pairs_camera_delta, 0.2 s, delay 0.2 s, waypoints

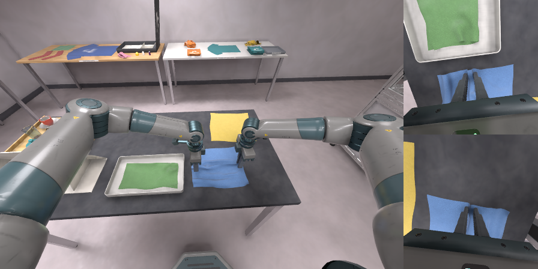R 201 156 786, 0 70 71, 8 71 -70, 16. L -30 170 773, 0 70 71, -8 -71 70, 18. Base. Camera 685, 0 -70 -71

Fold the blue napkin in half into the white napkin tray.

R: position x=+0 y=+1 z=+1 rotation rx=-0.1 ry=+0.2 rz=+0.2 grip=-3 | L: position x=+0 y=+1 z=+2 rotation rx=-0.1 ry=-0.1 rz=-0.1 grip=-3 | base forward=+1 left=+0 turn_left=+0.0
